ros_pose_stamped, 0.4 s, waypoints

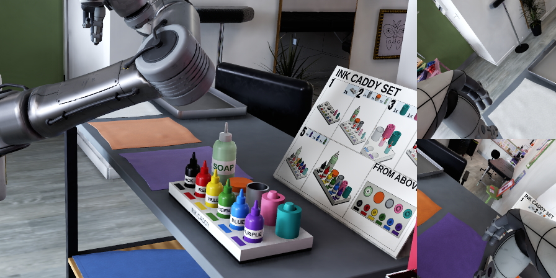R 448 -196 225, 0 0 -100, 100 -9 0, 56, tips 13 15 134, 25 86 135, 7 87 135, -11 44 71. L 529 390 225, 0 0 -100, -34 -94 0, 37, tips 14 -24 134, 25 -77 135, 7 -78 135, -11 -44 72. Base. Camera -178 -1368 525, 52 80 -31, 85 -52 6
right_pose: {position: {x: 0.4481, y: -0.1965, z: 0.2250}, orientation: {x: -0.738, y: -0.675, z: 0.001, w: 0.000}}
right_gripper: {position: 0.0558}
right_thumb: {thumb_x: 0.0127, thumb_y: 0.0146, thumb_z: 0.1339}
right_index: {index_x: 0.0255, index_y: 0.0865, index_z: 0.1353}
right_middle: {middle_x: 0.0068, middle_y: 0.0868, middle_z: 0.1352}
right_ring: {ring_x: -0.0107, ring_y: 0.0437, ring_z: 0.0708}
left_pose: {position: {x: 0.5286, y: 0.3902, z: 0.2247}, orientation: {x: 0.985, y: -0.173, z: -0.001, w: 0.000}}
left_gripper: {position: 0.0373}
left_thumb: {thumb_x: 0.0142, thumb_y: -0.0240, thumb_z: 0.1341}
left_index: {index_x: 0.0255, index_y: -0.0772, index_z: 0.1350}
left_middle: {middle_x: 0.0067, middle_y: -0.0778, middle_z: 0.1354}
left_ring: {ring_x: -0.0106, ring_y: -0.0437, ring_z: 0.0715}
base: {forward: 0.0000, left: 0.0000, turn_left: 0.000}

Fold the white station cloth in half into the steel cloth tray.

right_pose: {position: {x: 0.4489, y: -0.1958, z: 0.2248}, orientation: {x: -0.739, y: -0.674, z: 0.002, w: -0.001}}
right_gripper: {position: 0.0560}
right_thumb: {thumb_x: 0.0128, thumb_y: 0.0142, thumb_z: 0.1338}
right_index: {index_x: 0.0260, index_y: 0.0868, index_z: 0.1353}
right_ring: {ring_x: -0.0107, ring_y: 0.0442, ring_z: 0.0703}
left_pose: {position: {x: 0.5288, y: 0.3898, z: 0.2247}, orientation: {x: 0.984, y: -0.176, z: -0.003, w: -0.001}}
left_thumb: {thumb_x: 0.0141, thumb_y: -0.0241, thumb_z: 0.1341}
left_index: {index_x: 0.0260, index_y: -0.0778, index_z: 0.1359}
left_ring: {ring_x: -0.0106, ring_y: -0.0437, ring_z: 0.0716}
base: {forward: -0.0013, left: 0.1118, turn_left: 0.043}
